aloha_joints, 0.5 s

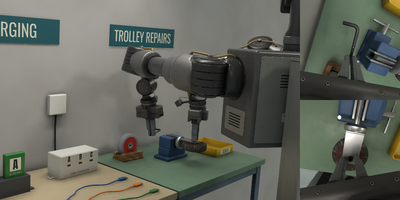R joints 104 -19 -115 72 -65 21 128, 493 106 964, 0 0 -100, 82 -57 0, 22. L joints 94 23 -106 60 -72 18 81, 655 240 948, 2 -17 -98, -74 -66 10, 6. Torso joints 765. Base. Camera -1016 755 1352, 95 -28 -15, -28 -96 6
[1.638, 0.393, -1.853, 1.039, -1.255, 0.308, 1.418, 0.05, 1.816, -0.330, -2.002, 1.261, -1.142, 0.372, 2.234, 0.20, 0.765, 0.000, 0.000, 0.000]

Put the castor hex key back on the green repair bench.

[1.520, 0.168, -2.057, 0.658, -1.198, 0.358, 1.201, 0.00, 1.816, -0.330, -2.002, 1.260, -1.142, 0.372, 2.234, 0.20, 0.766, 0.000, 0.000, 0.000]
